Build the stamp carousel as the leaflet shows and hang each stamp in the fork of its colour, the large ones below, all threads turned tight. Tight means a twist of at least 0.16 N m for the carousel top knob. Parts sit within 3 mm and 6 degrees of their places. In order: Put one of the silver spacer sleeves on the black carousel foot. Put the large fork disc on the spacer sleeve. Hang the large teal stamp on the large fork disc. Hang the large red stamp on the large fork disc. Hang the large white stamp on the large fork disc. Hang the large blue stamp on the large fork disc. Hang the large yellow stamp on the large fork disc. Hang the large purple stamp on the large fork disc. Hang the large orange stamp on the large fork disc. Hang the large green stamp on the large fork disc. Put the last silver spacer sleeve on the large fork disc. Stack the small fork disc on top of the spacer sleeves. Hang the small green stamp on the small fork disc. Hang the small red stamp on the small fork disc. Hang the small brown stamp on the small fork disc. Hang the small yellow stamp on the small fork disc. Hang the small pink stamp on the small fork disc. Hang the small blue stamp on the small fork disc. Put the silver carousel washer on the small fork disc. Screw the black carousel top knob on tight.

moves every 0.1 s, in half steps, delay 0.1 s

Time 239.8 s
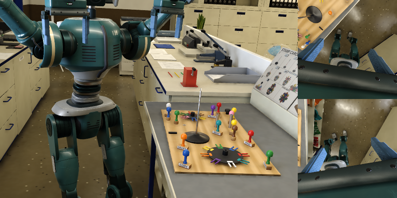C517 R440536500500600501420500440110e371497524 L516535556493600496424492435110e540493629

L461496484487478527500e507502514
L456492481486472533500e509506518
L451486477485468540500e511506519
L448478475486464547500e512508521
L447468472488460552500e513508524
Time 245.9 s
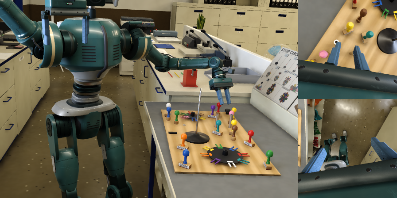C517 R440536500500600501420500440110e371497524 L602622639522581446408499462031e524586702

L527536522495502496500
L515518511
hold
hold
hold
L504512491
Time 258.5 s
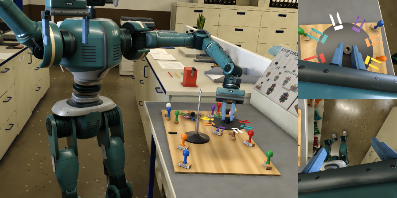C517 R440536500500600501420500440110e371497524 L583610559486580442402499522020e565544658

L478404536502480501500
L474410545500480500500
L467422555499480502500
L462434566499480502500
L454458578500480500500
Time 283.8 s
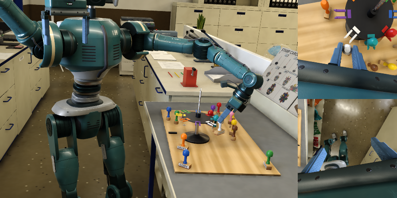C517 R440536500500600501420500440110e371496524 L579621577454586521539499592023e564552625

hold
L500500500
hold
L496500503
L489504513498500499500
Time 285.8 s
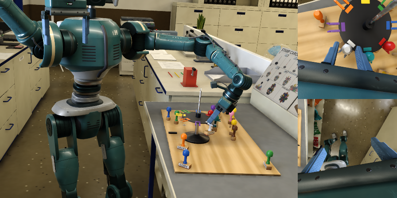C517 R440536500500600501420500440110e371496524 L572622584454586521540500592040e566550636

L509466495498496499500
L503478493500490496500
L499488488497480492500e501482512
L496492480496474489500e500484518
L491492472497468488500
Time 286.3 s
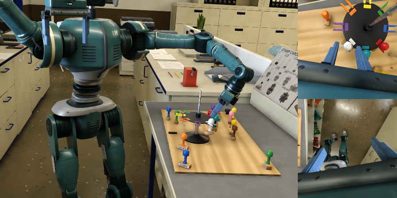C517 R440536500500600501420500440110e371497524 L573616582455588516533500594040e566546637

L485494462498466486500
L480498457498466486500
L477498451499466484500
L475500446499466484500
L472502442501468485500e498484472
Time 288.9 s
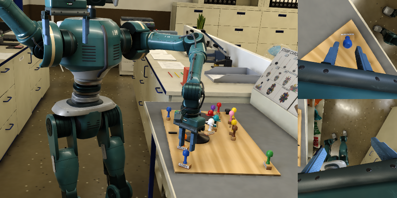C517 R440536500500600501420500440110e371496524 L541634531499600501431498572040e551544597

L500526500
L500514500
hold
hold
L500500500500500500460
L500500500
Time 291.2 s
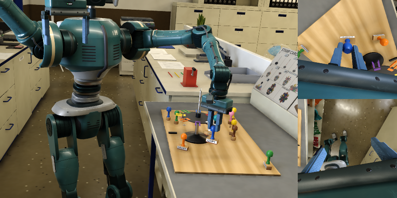C517 R440536500500600501420500440110e371497524 L570619550499600500427499568023e561537618

L572478577500494500500e514492564
L568480581500494500500e510490567
L562482583502492501500e508504571
L558486588503492499500e507518579
L552490591501492498500e503514577
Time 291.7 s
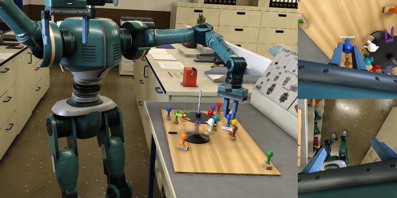C517 R440536500500600501420500440110e371496524 L589613570499600500423499564023e565536636

L545492597500492500500e498506579
L537494600500490500500e493506579
L525498601500488500500
L513504604500488500500
L495510604502488501500
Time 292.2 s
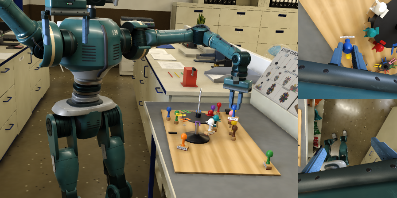C517 R440536500500600501420500440110e371496524 L599612596499600500417500556023e564540658

L478514601502488501500
L458516593502488501500
L439520582500488500500
L422522565500488500500
L412524549500488500500
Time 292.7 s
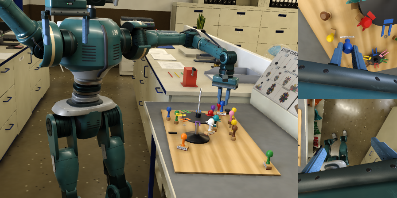C517 R440536500500600501420500440110e371496524 L590615621500600500412500547023e555548684

L407524533502490501500
L409520519501492503500
L426514507501494503500
L446512501499496502500
L472506498
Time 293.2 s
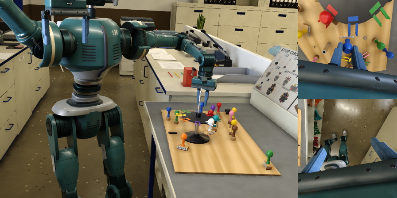C517 R440536500500600501420500440110e371496524 L568620628500600501408500539023e544555697

L491502500
hold
hold
L497504483503500499500
L496508467
L495508460
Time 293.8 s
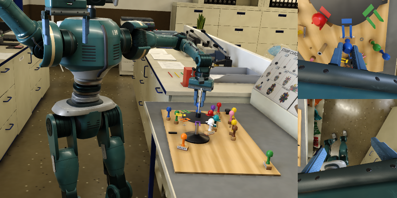C517 R440536500500600501420500440110e371496524 L566621628500600500408500539023e544554697

L496506463
L495508473
L497510483
L499508493
hold
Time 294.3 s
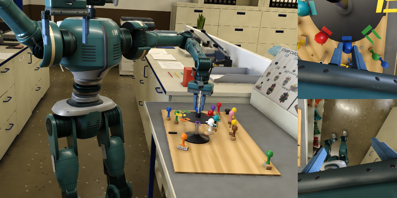C517 R440536500500600501420500440110e371496524 L564623619500600501408500539023e551551690

hold
hold
L500500500500500500517
hold
hold
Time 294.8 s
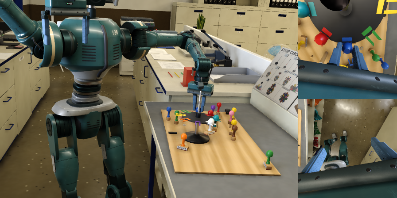C517 R440536500500600501420500440110e371496524 L564624619500600501408500539031e551551689

hold
L500488500
L500468500
L502462501500496500500
L504472500500490500500
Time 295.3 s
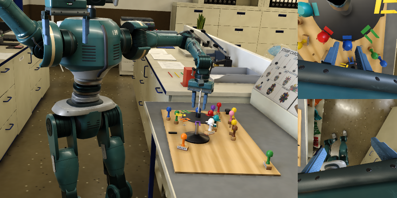C517 R440536500500600501420500440110e371496524 L564620619500600501408500539040e551551690

L520482501500484500500
L542484505500474500500
L567488508500466500500
L587494508500464500500
L600504508500464500500
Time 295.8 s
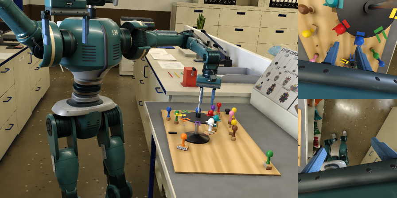C517 R440536500500600501420500440110e371496524 L575615620500600501402500518040e551551690

L605514504500464500500
L603528498499464497500
L596538495499464497500
L580538494501468498500e528486440
L561532494501476498500
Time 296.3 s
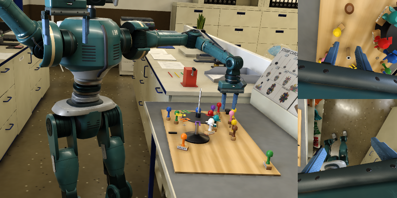C517 R440536500500600501420500440110e371496524 L601622619499600501401499485040e558548679

L538520494499486497500
L514510498498494499500
hold
hold
L500500500
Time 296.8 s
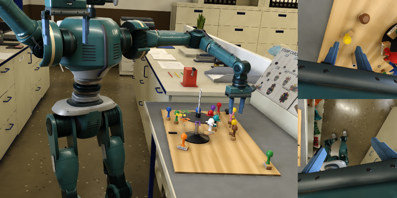C517 R440536500500600501420500440110e370496524 L607625618499600500403499476040e561547671

L500510500
L500528500
L499542502
L500546500
L500540500
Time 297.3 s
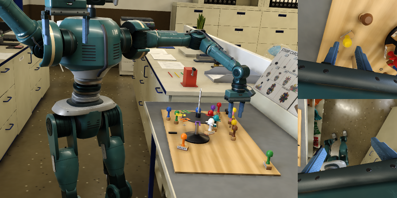C517 R440536500500600501420500440110e370496524 L607632618499600500403499476040e562548670

L500532500
L500520500
hold
hold
L500500500500500500460
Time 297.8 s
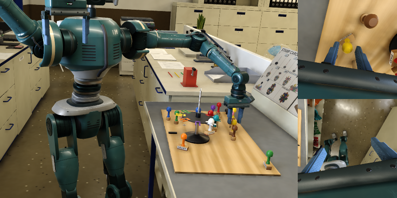C517 R440536500500600501420500440110e371496524 L607638618499600500403499476040e562549667

hold
hold
hold
hold
hold
L497478501500496500500
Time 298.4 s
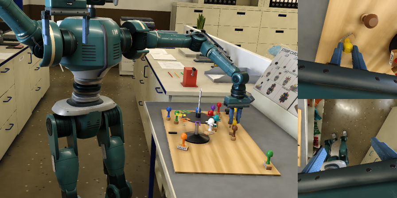C517 R440536500500600501420500440110e371496524 L607638618499600500403499476023e562549667

L494454504500494500500
L482432509500492500500
L468418511500490500500
L455408512500490500500
L443406508502490501500
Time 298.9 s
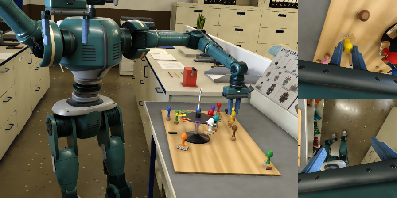C517 R440536500500600501420500440110e371496524 L605627619500600500404500471023e559548676

L434410504501490503500
L428414499501490503500
L419422492501490503500
L414430485502490501500
L408440478499490502500
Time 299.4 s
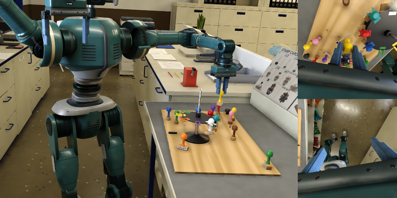C517 R440536500500600501420500440110e371496524 L589602621501600500407501462023e553548687

L404452474499490502500
L398466467501488503500
L396478462501488503500
L396496457501488503500
L396512453499488502500
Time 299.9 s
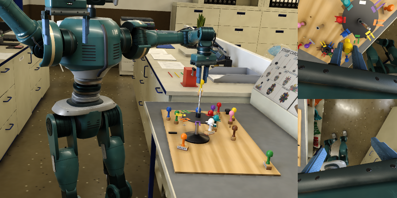C517 R440536500500600501420500440110e371496524 L561589614501600500412501452023e553547687

L401530453499488502500
L408548456499488502500e526478446
L421568462501490503500e528480442
L439580471499490502500e523492447
L460590485e516508466
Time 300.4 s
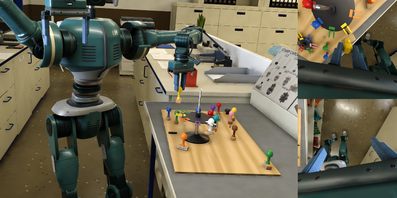C517 R440536500500600501420500440110e371497524 L537598603501600501418501443023e560543674

L479592501499496502500e509518482
L495576511499496502500e502520501
L505554513
L506528510
hold
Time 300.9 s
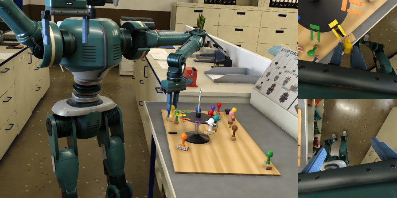C517 R440536500500600501420500440110e371496524 L531617603500600500420500440023e562546670

hold
hold
L517504497500502500500
L531508495
L537510496500502500500
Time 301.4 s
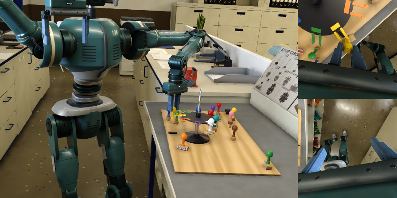C517 R440536500500600501420500440110e371496524 L534620603500600500420500440023e561547670

L536508495
L527510495
L517512497
hold
L502502501
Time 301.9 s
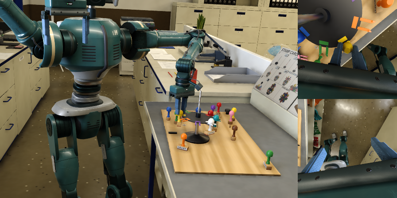C517 R440536500500600501420500440110e371496524 L541623602500600500419500441023e561547671

hold
hold
L500500500500500500517
hold
hold
hold
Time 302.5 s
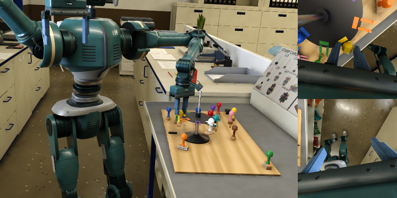C517 R440536500500600501420500440110e371496524 L541623602500600500419500441037e561547671

L500490500
L500470500
L500464500500498500500
L502474501500492500500
L504486506500484500500
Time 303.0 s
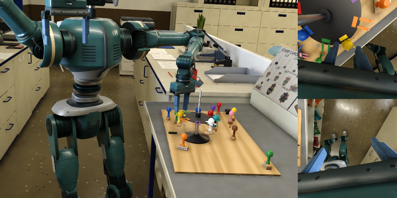C517 R440536500500600501420500440110e371496524 L541618602500600500420500440040e560547673

L507488512500476500500
L514486522500468500500
L520486532500464500500
L528486540500464500500
L533486547500464500500
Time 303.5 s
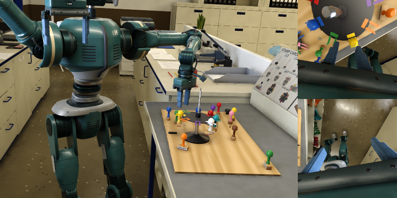C517 R440536500500600501420500440110e371496524 L544614606500600500436500423040e557548679

L538488556500464500500
L540492559502464501500
L543494563502464501500e452526555
L546498566500464500500
L549500570500464500500
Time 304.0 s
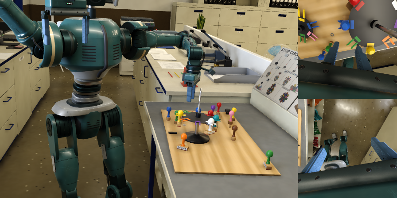C517 R440536500500600501420500440110e371496524 L555611621500600500465500406040e546553695

L551504573503464499500
L551508573501464498500
L553512574501464498500e458520528
L554516577500462500500e462518524
L556522578500462500500e469512518
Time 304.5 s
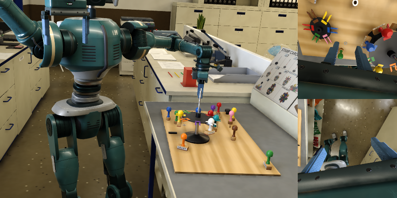C517 R440536500500600501420500440110e371496524 L569613640501600500498500400040e534558706

L556526578502464501500e479508512
L557528576503464499500e485506508
L555530575501464498500e491502505
L553534574501466498500e495506502
L547530564500472500500
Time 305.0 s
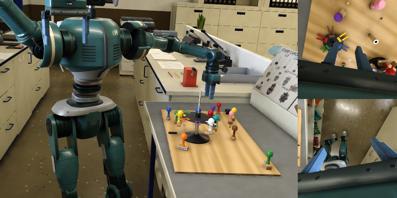C517 R440536500500600501420500440110e371497524 L584619660500600501532501405040e528561709

L536522546500478500500
L522512528501486498500
L510504511
hold
hold
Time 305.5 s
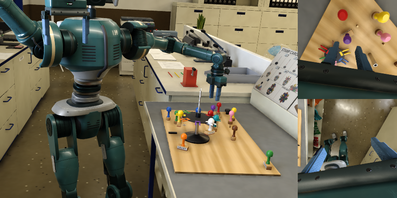C517 R440536500500600501420500440110e371496524 L593624671500600501548500412040e529561709

hold
L500518500
L499536502
L500546500
L500544500
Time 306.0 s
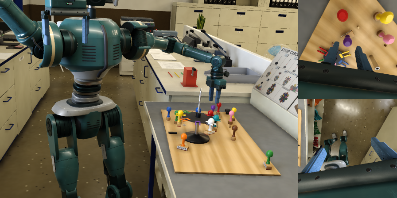C517 R440536500500600501420500440110e371496524 L592628671500600501548501412040e529561709

L500536500e504504497
L500526500e501508498
hold
L500504500
hold
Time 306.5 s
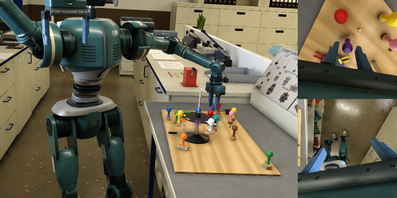C517 R440536500500600501420500440110e371497524 L593636671500600500548500412040e531562708

L500500500500500500460
hold
hold
hold
hold
hold
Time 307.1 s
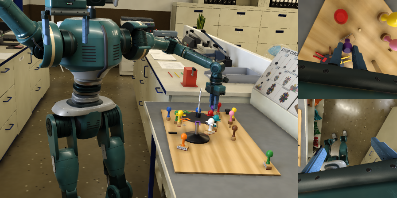C517 R440536500500600501420500440110e371497524 L593636671500600500548500412023e531562708

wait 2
L499482497
L500464491
L501448474500498500500
L503438453
L503432433500496500500
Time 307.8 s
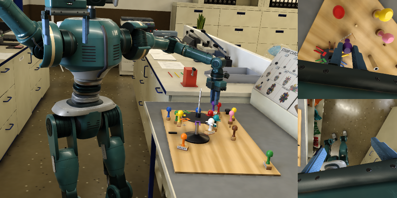C517 R440536500500600501420500440110e371497524 L593628667501600500548500413023e530561708

L500432420e536494475
L499434415500496500500
L498438411
L496444407499498502500
L493450404499498502500
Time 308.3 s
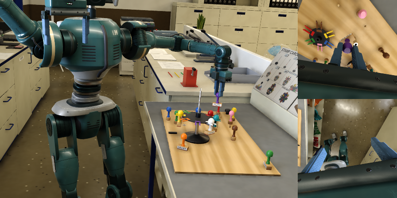C517 R440536500500600501420500440110e371496524 L592611645501600501551500414023e540557701

L491454403500496500500
L489458402
L488462401500498500500
L487466398
L483472397500498500500
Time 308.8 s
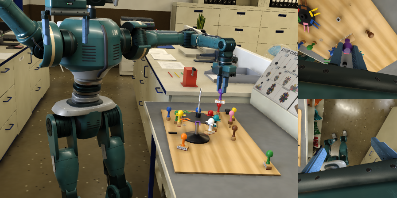C517 R440536500500600501420500440110e371496524 L589600619500600501553501415023e553549687

L480478397498496499500
L476484398e532466424
L472490396497498501500e527466420
L470498397500498500500e524470414
L464506399500496500500e518480416
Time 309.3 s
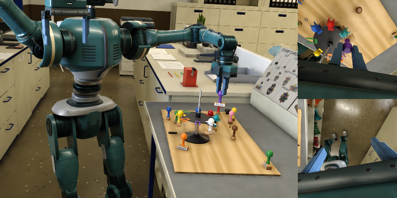C517 R440536500500600501420500440110e371496524 L582596591500600500555500416023e562540666

L457518404e513484417
L450532414498496499500
L444546431
L442556450500496500500
L443566475500496500500
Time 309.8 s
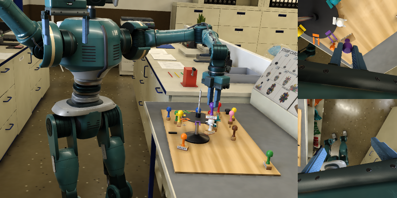C517 R440536500500600501420500440110e371497524 L568604569500600501557500418023e565537645

L446568496498496499500
L456558512e502516501
L470542517499498502500e501508507
L486522511
hold
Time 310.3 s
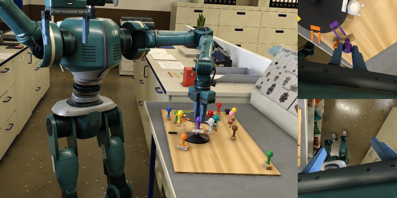C517 R440536500500600501420500440110e371496524 L557618570500600500560500420023e566541641

hold
hold
L501502516
L503504530
L505508536
L505512531
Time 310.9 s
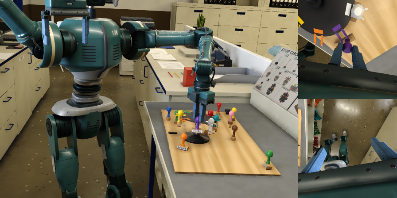C517 R440536500500600501420500440110e371497524 L557619573500600500560500420023e566542645

L502514523
L501514516
L500514509
L499514506
hold
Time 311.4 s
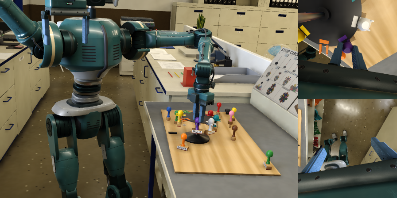C517 R440536500500600501420500440110e371497524 L558622579500600500560500420023e566544650

hold
L500500500
hold
L500500500500500500517
hold
hold
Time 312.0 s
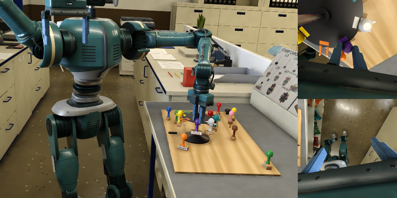C517 R440536500500600501420500440110e371497524 L558623579500600500560500420030e566544650

hold
L500498500
L500480500
L500460500
L495456493
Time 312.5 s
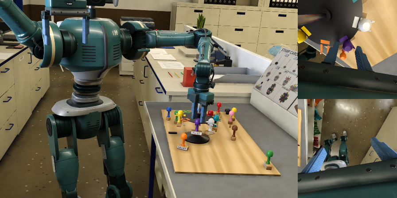C517 R440536500500600501420500440110e371497524 L558621579500600500560500420040e566544650

L485466486
L467484471
L453500460500502500500e502488450
L448524460
L452542466500504500500
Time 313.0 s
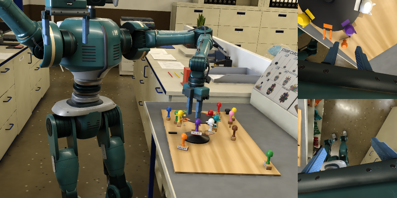C517 R440536500500600501420500440110e371497524 L550616573500600500559500419040e566541645

L464550478
L477544487
L489526495
hold
hold
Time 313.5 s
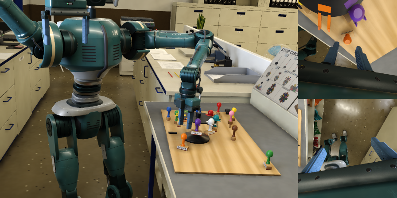C517 R440536500500600501420500440110e371497524 L543625569500600500558500419040e566544635

L500518500
L500536500
L500546500
L501544498e500514491
L500536500e500510491
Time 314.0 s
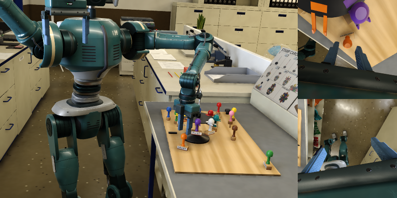C517 R440536500500600501420500440110e371497524 L543633569499600500558500419040e566547634

L500524500e501510494
L500512500e499504497
hold
hold
L500500500500500500460
